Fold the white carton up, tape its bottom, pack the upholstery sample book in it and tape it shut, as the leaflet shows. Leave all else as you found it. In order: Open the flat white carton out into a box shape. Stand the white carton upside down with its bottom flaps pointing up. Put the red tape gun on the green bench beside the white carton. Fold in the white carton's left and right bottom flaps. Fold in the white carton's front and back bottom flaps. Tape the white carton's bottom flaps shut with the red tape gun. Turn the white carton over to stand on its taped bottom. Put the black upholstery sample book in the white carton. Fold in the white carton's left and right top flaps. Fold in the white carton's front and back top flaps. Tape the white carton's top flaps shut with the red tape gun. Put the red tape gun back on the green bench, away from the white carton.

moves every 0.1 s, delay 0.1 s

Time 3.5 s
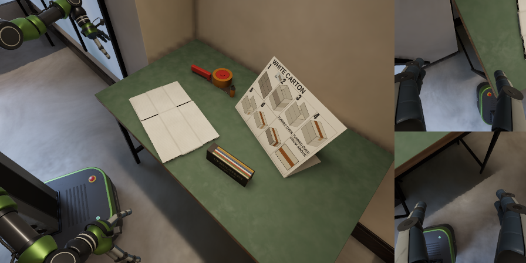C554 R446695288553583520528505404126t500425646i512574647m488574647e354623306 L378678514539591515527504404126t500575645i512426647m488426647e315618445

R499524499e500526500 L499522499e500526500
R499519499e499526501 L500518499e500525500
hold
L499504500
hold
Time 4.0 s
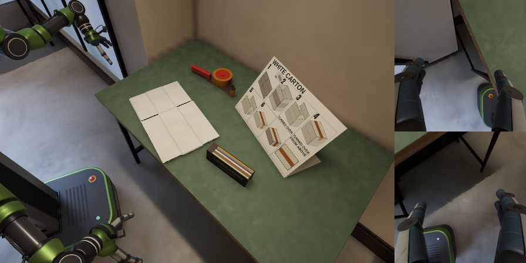C554 R446702288553583520528505404126t500425646i512574647m488574647e353632307 L378684514539591515527504404126t500575645i512426647m488426647e315626445

hold
hold
hold
R508490517494492494500 L509502491505507497500t500495500i500505500m500505500
R516481534488484487500 L517504482511514494500t500491500i500509500m500509500
R522476548483477482500 L524507475515520493500t500495501i500502501m500502501
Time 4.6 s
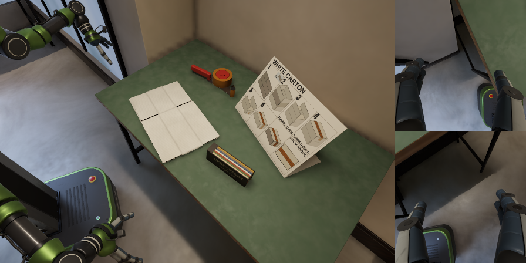C554 R447700291555581519533501406126t500425646i512574647m488574647e352632308 L379685513541590516523507403126t500572646i512429647m488429647e315627443

R523477552481475480500 L525507475516521492500t500491503i500507502m500507502
R524480552481474480500 L525507475516521492500t500495500i500506500m500506500
R524482552482473480500 L524506476516521492500t500491499i500510499m500510499
R524484551483472480500 L524507476515522493500t500494498i500507498m500507498
R523486550484471480500 L524506477515522493500t500492499i500509499m500509499
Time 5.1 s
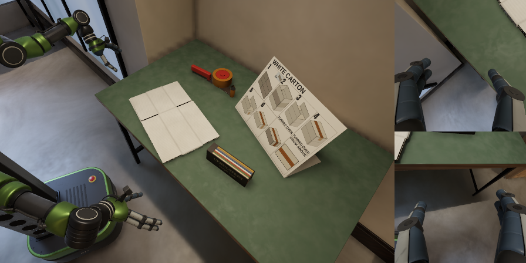C554 R458691314569569522560463429126t500425646i512574647m488574647e348632312 L391688503556580521494529405103t500561646i512440647m488440647e314629435

R523488549484470480500 L524507476515522493500t500490500i500511500m500511500
R524489548484470480500 L524506477514522493500t500489500i500512500m500512500
R524490547484470481500 L523506478514523493500t500489500i500512500m500512500
R523491547485470481500 L523506478514523494500t500489500i500512500m500512500
R523492547485470481500 L522507478514523494500t500489500i500511500m500511500
